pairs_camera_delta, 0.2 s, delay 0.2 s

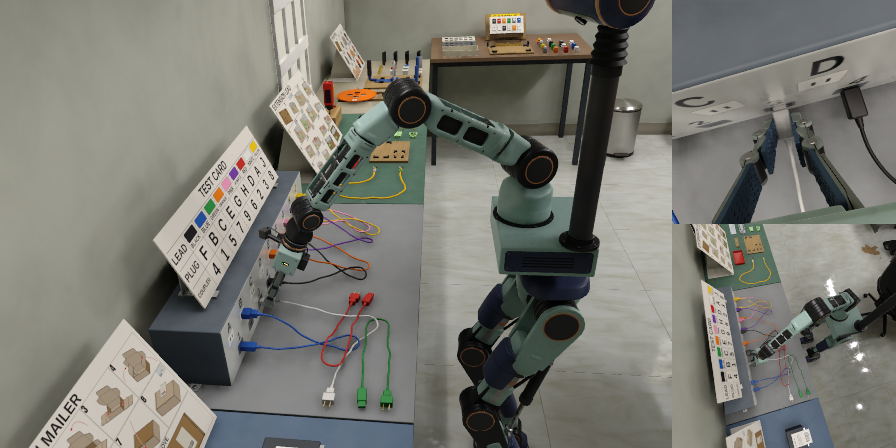R -173 193 1557, -37 78 51, 15 -49 86, 20. Base. Camera 968, -7 -87 -48

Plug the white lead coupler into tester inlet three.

position x=-7 y=+0 z=+1 rotation rx=-0.1 ry=-0.5 rz=+0.8 grip=-20 | base forward=+0 left=+0 turn_left=+0.0
